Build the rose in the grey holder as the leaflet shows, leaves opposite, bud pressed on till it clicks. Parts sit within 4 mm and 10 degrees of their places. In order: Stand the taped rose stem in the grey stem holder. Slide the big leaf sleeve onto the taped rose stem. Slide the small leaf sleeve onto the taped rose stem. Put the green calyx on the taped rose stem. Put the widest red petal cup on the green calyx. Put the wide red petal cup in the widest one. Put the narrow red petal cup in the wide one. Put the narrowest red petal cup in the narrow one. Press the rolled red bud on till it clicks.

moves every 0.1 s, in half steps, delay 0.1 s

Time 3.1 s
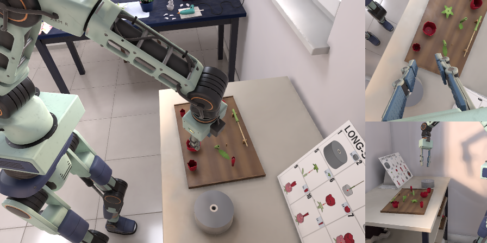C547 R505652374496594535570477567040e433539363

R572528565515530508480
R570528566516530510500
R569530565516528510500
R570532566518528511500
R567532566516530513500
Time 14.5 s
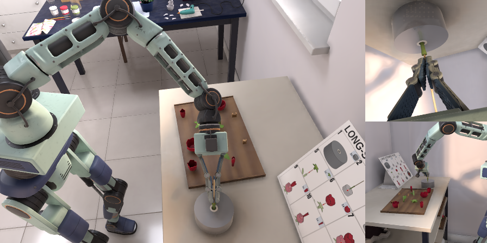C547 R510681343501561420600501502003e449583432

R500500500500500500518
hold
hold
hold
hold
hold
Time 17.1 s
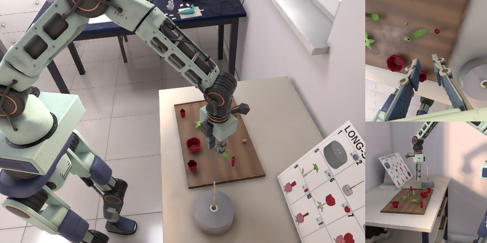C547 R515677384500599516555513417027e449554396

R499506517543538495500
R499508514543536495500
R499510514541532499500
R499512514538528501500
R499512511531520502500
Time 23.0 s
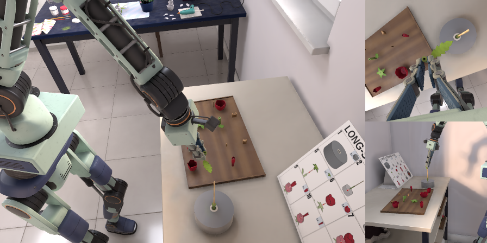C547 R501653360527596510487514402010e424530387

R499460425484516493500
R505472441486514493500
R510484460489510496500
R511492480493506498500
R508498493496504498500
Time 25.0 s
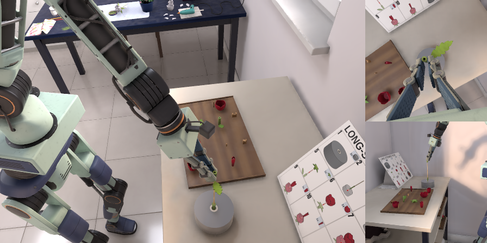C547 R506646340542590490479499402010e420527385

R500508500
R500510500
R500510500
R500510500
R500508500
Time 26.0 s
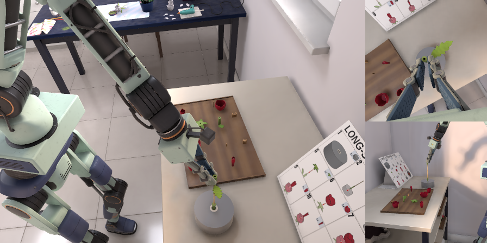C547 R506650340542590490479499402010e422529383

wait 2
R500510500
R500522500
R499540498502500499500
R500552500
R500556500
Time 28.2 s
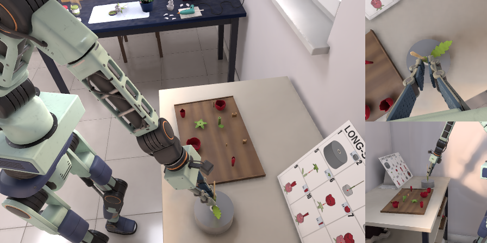C547 R506679340543590490479499402015e432541356

hold
hold
hold
R491492502
R481486506
R471478506501498502500
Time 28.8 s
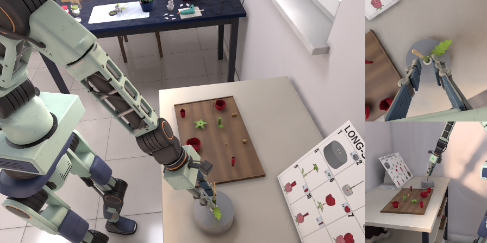C547 R505678340543590490479499402026e431540356

R465474509500492503500
R474478525500476506500
R485488541499458511500
R504498563500450513500
R515504579501448510500e522508531
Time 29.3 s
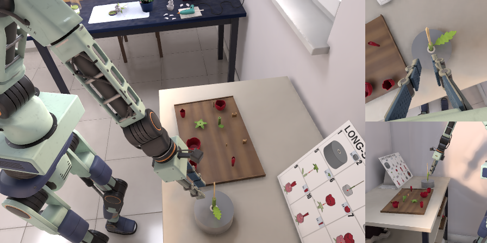C547 R499672346540592498498498400026e427534365

R523510588502450506500e521514516
R528512594504452505500e526518515
R531512600505454503500e529522515
R532512599506456500500e530522514
R532512596506458498500
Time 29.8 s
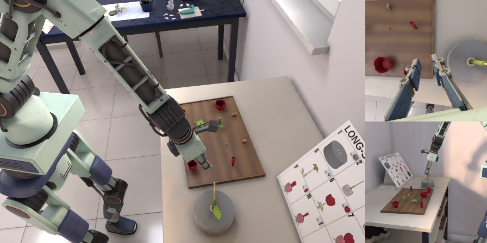C547 R505675371531594517544502410026e434538372

R532510596506458498500
R531510597506460498500
R531510600505460496503
R529510599503462495500
R528508600505462493500
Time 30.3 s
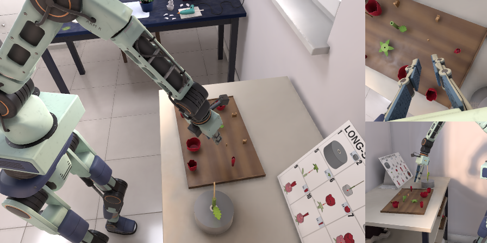C547 R514678398522592531575504434029e443546377

R527508598505460493500
R523510594503460495500
R515514579503464495500
R511516562503470495500
R506518537505482496500
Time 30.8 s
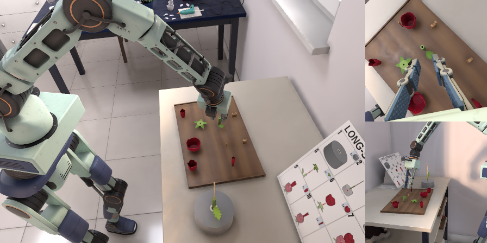C547 R521681424513591540594502466029e451555385

R503518519503490497500
hold
R500502500
hold
hold
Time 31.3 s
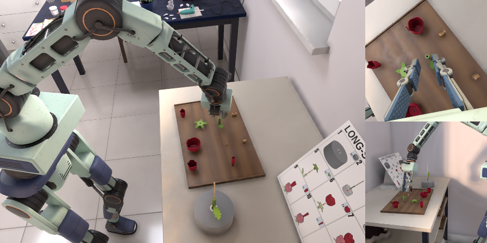C547 R522684429510590543597500476029e454560386

R501506502
R501514504
R501526510497504500500
R503536513
R503538513497504500500
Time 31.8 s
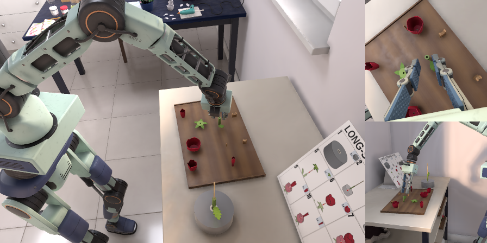C547 R522687430511590542597500475029e455561387

R505534512
R501526510
R501518507
hold
hold
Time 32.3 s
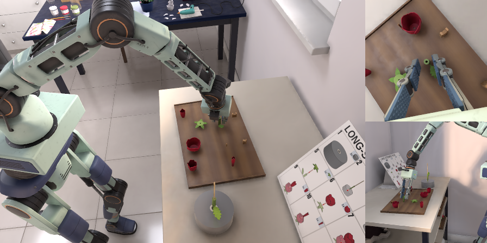C547 R523696433512591541596500473029e458567389

R500500500500500500479
hold
hold
hold
hold
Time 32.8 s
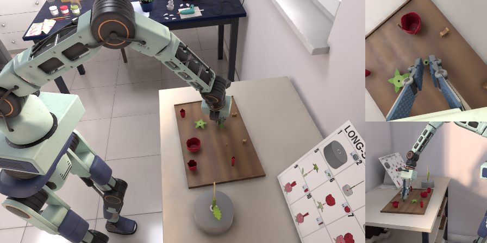C547 R523696433512591541596500473010e458568389

hold
hold
hold
R499488498
R499476498
R500460500500498500500
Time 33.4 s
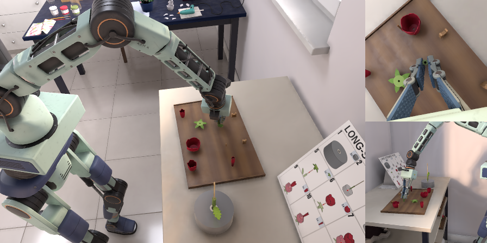C547 R523694433512590541596500473010e457567389

R500450497499494498500
R500448484493478495500
R497454469486460493500
R496462456485452492500
R497468450486448493500
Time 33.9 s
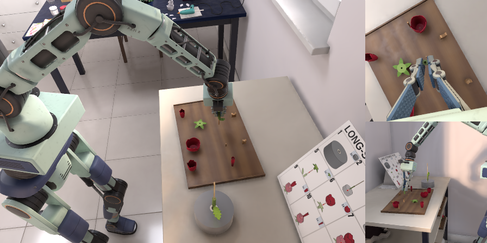C547 R522682428507593537600494494010e453559390

R494472444488446495500
R494474444489446496500
R494476444489446496500
R496476443489446496500
R494476444490446498500
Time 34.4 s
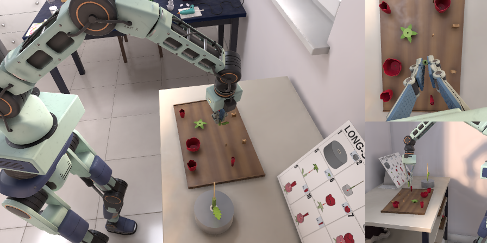C547 R521674413496596526589492545010e452557386

R494476444492446497500
R494478444493448498500
R493476443492446499500
R493476446493446498500
R493474446493444498500
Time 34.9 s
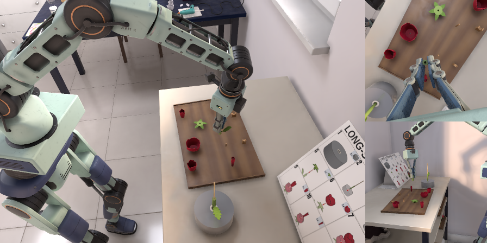C547 R519667397488598514555495584010e451556381

R493474446494446500500
R494476447493446501500
R494476447493446501500
R493474448493446501500
R493472446493444501500
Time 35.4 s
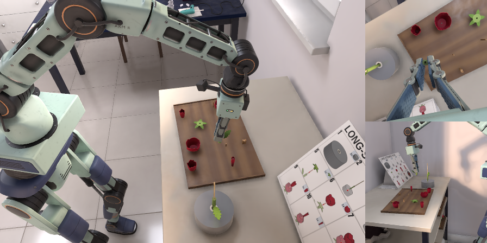C547 R517660382484599500505501600010e449554377

R493474448493446504500
R493474448493446504500
R494474450493446504500
R492472451491446505500
R492474451491448508500
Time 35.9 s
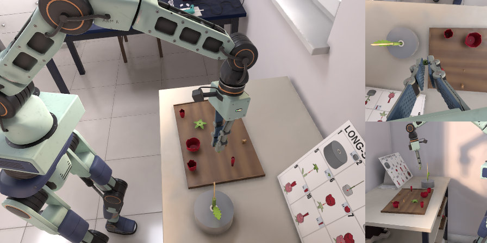C547 R515653368485598485454507589010e446549374

R492472451491446508500
R492474454489446509500
R491472452489448512500e484486487
R492476454490448513500
R493480458490452513500
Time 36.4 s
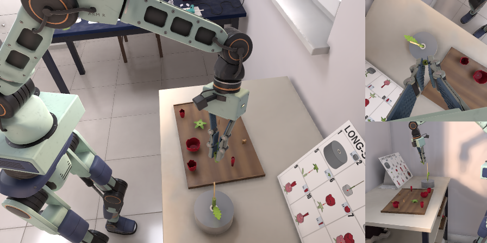C547 R512645355488594469416507554010e441545371

R494482466490458513500
R496490477493470511500
R498496486497482508500
R499500493498492504500
hold
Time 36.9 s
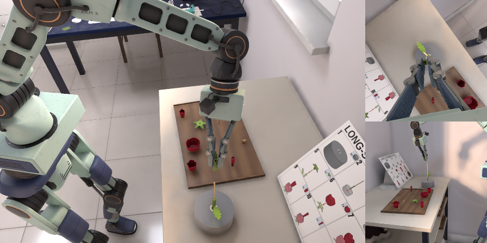C547 R511642348489591461404500526010e439543370

hold
hold
R499500493
R498500486
R495502473499500498500
R494504468500498497500
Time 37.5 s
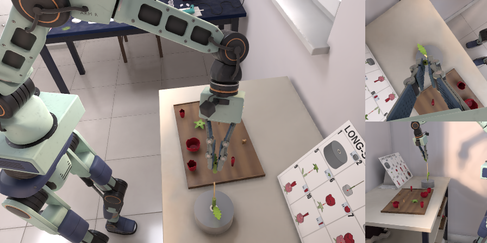C547 R511642345489591460403500526010e439543369

R496508477
R498510489
R499508496
hold
R500500500
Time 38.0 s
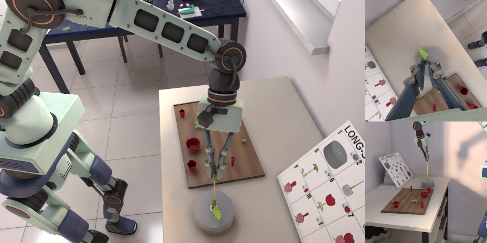C547 R510644341490591460403501525010e438542367

hold
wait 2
R500502500
R500504500
R500508500
R500510500
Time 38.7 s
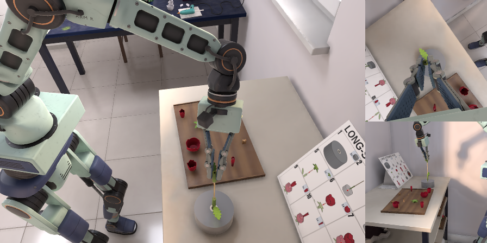C547 R510645341491591460403501525010e438542367

R501510502498500501500
R501510502
R500510500
R499510498
R500508500
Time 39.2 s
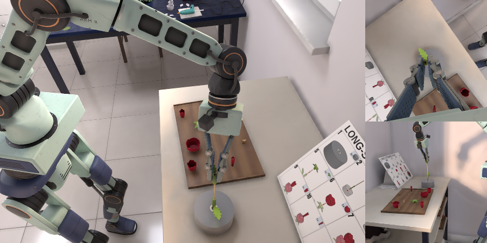C547 R510648341490591460403500525010e439544367

R500508500
R500506500
hold
hold
hold
R500510500501498502500
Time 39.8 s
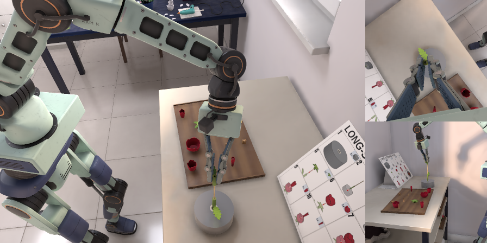C547 R510649341490591460403501525010e440544367

R498520501
R498534501500500500500
R498546501
R500554500
R501552502
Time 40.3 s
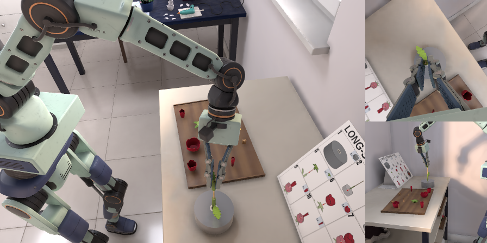C547 R510658341490591460403500525010e442547367

R500544503
R500534503
R500524500
R500518500
hold
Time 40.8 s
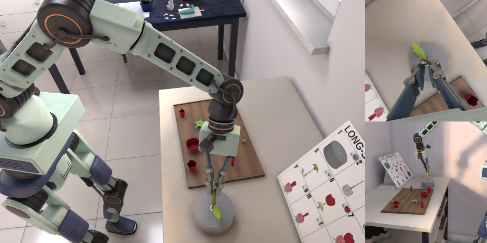C547 R510668341490591460403500525010e447552367

hold
hold
hold
R500500500500500500516
hold
hold
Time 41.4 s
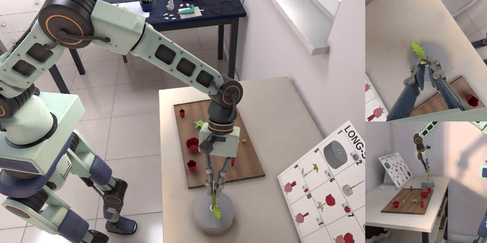C547 R510669342490591460403500525012e447552367

hold
hold
hold
hold
hold
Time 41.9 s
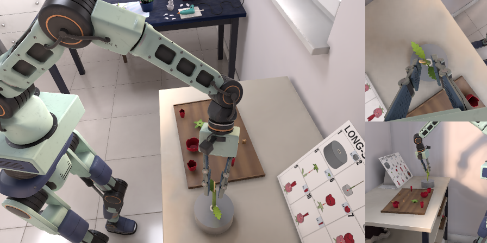C547 R510669342490591460403500525026e447552367

hold
R501494507
R504488517
R509478529
R510472539500498500504
R508472559
R507480576500496500511
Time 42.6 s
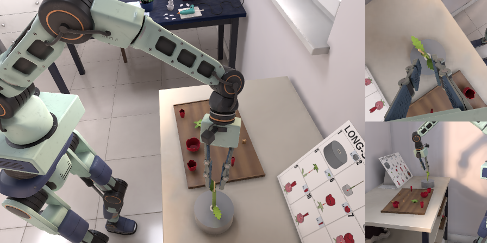C547 R511664347490591460403500524027e446551370

R504496591501492502500
R500512595501492502509
R494524595498492501500
R491528597498490501510
R488530597500490500500
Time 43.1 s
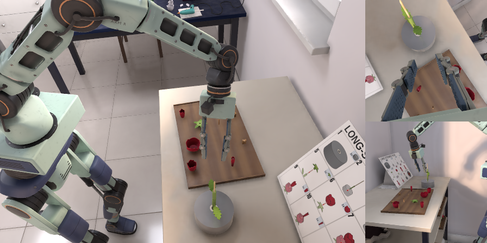C547 R512664372492591459402500518045e448551381

R488530597500490500510e511518541
R489530594500490500500
R489530594500490500510
R490530596500488500500
R490528596502488499506
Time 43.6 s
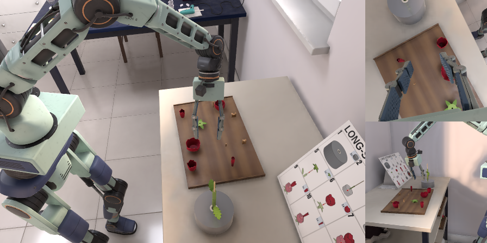C547 R509673398496591458400499508066e451556394

R489526594502488499500
R489524594500488500500
R488526597500488500500
R489526591502488499500
R491526579502488499500
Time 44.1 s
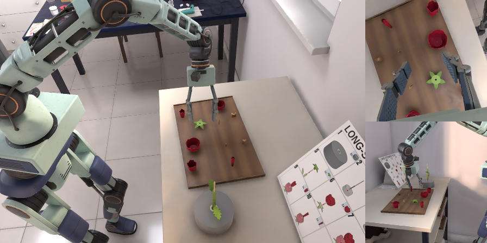C547 R506680425501591458400499497072e452564409

R494526561502490499500
R496526535500492500500
R498520513
R500512503502498499500
hold
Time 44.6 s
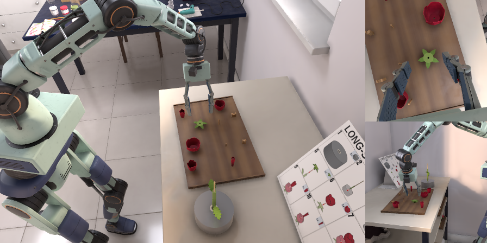C547 R504687439504590458401500489072e452572418

hold
hold
R500506497
R499514496
R501528492
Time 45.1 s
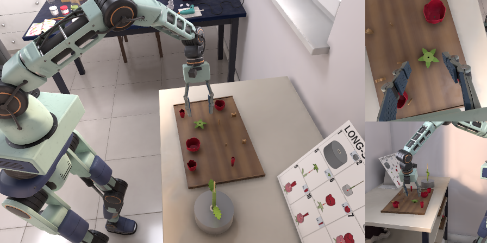C547 R504688439505591458401500488072e452572418

R501538489497498500500
R500540487
R499534490
R502524490
R502518493
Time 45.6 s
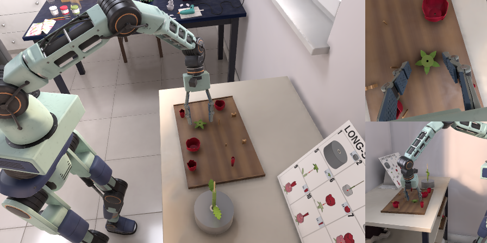C547 R504697436505590457401500487072e454577419

hold
hold
hold
R500500500500500500470
hold
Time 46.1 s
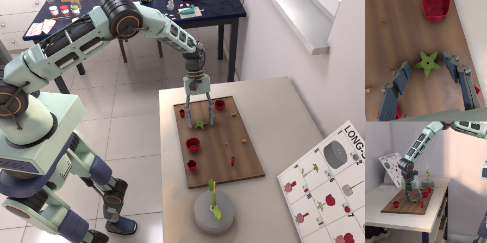C547 R504699435506590457401500487072e455578418

hold
hold
hold
hold
R500500500500500500492
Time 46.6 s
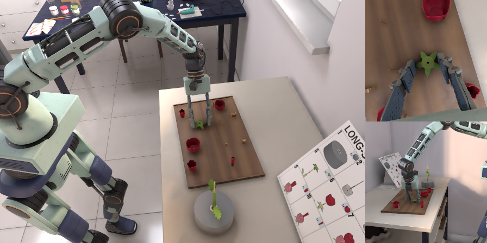C547 R505699435506590457401500487050e455578418

hold
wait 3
R500490500
R500478497
R502464480503504500500
R503454458501506502500e500460457
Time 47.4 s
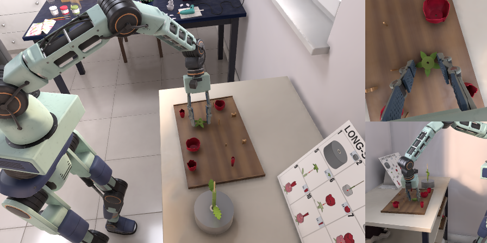C547 R504696435506590458401500488049e454576418

R505450435501508502500
R506448418501510502500
R507450413503510503500
R508452411501510504500
R507452413500510503500
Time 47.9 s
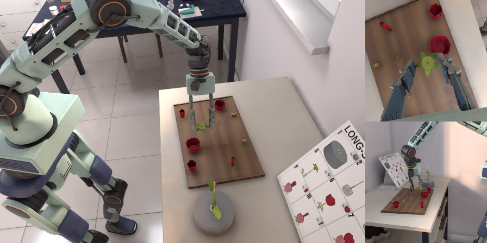C547 R506682414501591460400500496049e453563403

R507452413498510501500
R508450411498510501500
R509450413498508501500
R509448413498508501500
R509446413499508498500
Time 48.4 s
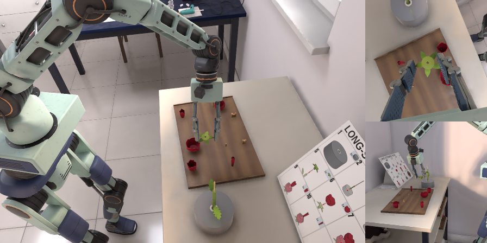C547 R508668390497591459400499504049e448552389

R509444413499508498500
R509444413497508500500
R511446414497508500500
R510448420497508500500
R508452427497508500500
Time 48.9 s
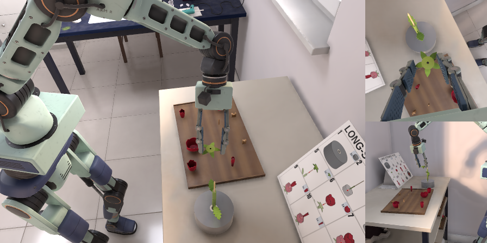C547 R511653366495591459401499512049e442545378

R505462438497508500500
R503476455
R502488472499502498500
R500496487
hold
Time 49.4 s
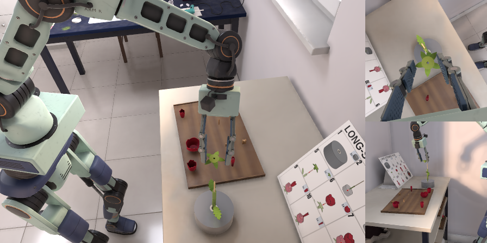C547 R512646353493590458401500517049e439542373

hold
hold
hold
R500500494
R500500484
R498500470
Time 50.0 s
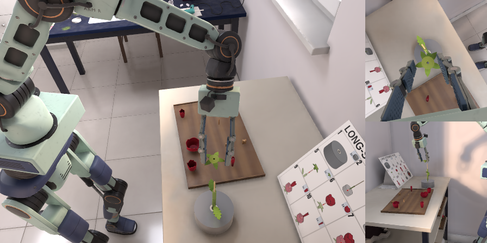C547 R512646353493590458401500517049e439542373

R500500460
R499502456
R498504457
R498508473
R500512487
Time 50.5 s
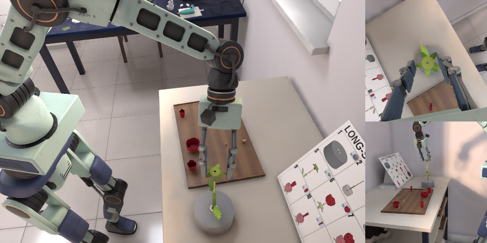C547 R511646342493590458401500517049e438542369

R500508497498500501500
R500502500
hold
hold
R500502500
R500506500
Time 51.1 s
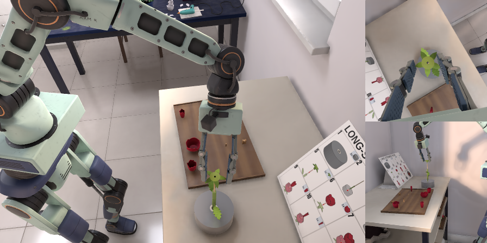C547 R511648341493590457401500517049e439543368

R500510500
R500512500
R500512500
R500510500502500499500
R500510500
